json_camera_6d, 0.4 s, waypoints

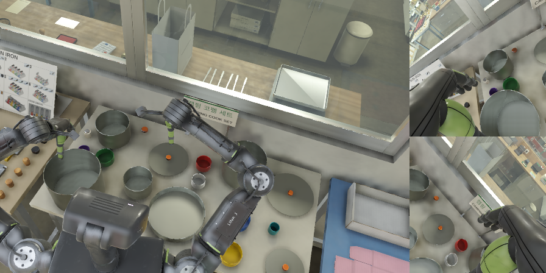R -108 -28 1202, -9 62 78, 2 -78 62, 96, tips 15 -11 124, 21 104 125, 4 105 125, -13 105 122, -28 103 103. L -476 21 1228, -10 61 79, -9 78 -62, 96, tips 15 11 124, 21 -104 125, 4 -105 125, -12 -105 122, -28 -103 103. Base. Camera 1441, 9 -61 -78
{"right": {"position": [-0.108, -0.028, 1.202], "rotation": [-0.996, -0.070, -0.062, 0.017, -0.784, 0.620], "gripper": 0.096, "thumb": [0.015, -0.011, 0.124], "index": [0.021, 0.104, 0.125], "middle": [0.004, 0.105, 0.125], "ring": [-0.013, 0.105, 0.122], "little": [-0.028, 0.103, 0.103]}, "left": {"position": [-0.476, 0.021, 1.228], "rotation": [0.991, 0.132, 0.024, -0.089, 0.781, -0.618], "gripper": 0.096, "thumb": [0.015, 0.011, 0.124], "index": [0.021, -0.104, 0.125], "middle": [0.004, -0.105, 0.125], "ring": [-0.012, -0.105, 0.122], "little": [-0.028, -0.103, 0.103]}, "base": [0.000, 0.000, 0.000]}

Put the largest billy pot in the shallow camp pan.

{"right": {"position": [-0.156, -0.011, 1.227], "rotation": [-0.975, 0.136, -0.178, -0.216, -0.779, 0.589], "gripper": 0.063, "thumb": [0.015, 0.007, 0.124], "index": [0.021, 0.086, 0.126], "middle": [0.004, 0.087, 0.125], "ring": [-0.012, 0.086, 0.122], "little": [-0.027, 0.089, 0.109]}, "left": {"position": [-0.504, 0.025, 1.252], "rotation": [0.933, 0.339, -0.121, -0.340, 0.717, -0.608], "gripper": 0.063, "thumb": [0.015, -0.007, 0.124], "index": [0.021, -0.086, 0.126], "middle": [0.004, -0.087, 0.125], "ring": [-0.012, -0.086, 0.122], "little": [-0.027, -0.088, 0.109]}, "base": [0.000, 0.000, 0.000]}
